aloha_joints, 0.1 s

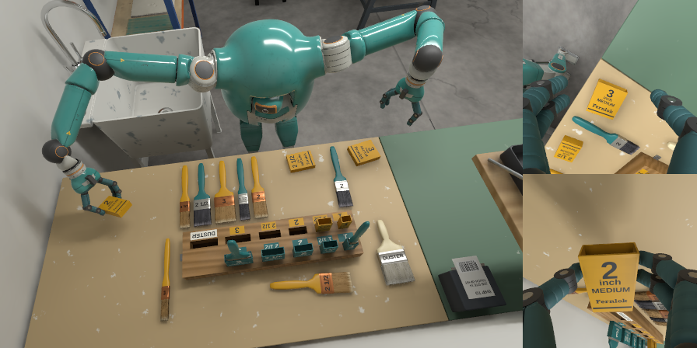R joints 84 118 -84 79 -38 59 -5, 447 -611 95, 39 26 -89, -85 47 -23, 54, tips 0 -36 145, 12 35 147, -12 35 146. L joints 137 132 -92 133 -69 104 62, 279 427 176, -1 0 -100, 85 52 -1, 92, tips 0 55 146, 12 -54 147, -12 -54 147. Torso joints 397. Base. Camera 904 -93 1010, -48 2 -88, 12 99 -5
[2.393, 2.308, -1.603, 2.316, -1.209, 1.813, 1.077, 0.73, 0.000, 0.055, 0.146, 0.012, -0.054, 0.147, -0.012, -0.054, 0.147, 1.462, 2.052, -1.459, 1.383, -0.666, 1.032, -0.093, 0.43, 0.000, -0.036, 0.145, 0.012, 0.035, 0.147, -0.012, 0.035, 0.146, 0.397, 0.000, 0.000, 0.000]

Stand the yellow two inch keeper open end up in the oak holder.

[2.394, 2.308, -1.600, 2.315, -1.208, 1.815, 1.077, 0.73, 0.000, 0.055, 0.145, 0.012, -0.054, 0.147, -0.012, -0.054, 0.147, 1.586, 2.077, -1.542, 1.509, -0.568, 0.948, -0.333, 0.31, 0.000, -0.031, 0.144, 0.012, 0.031, 0.146, -0.012, 0.032, 0.146, 0.397, 0.000, 0.000, 0.000]
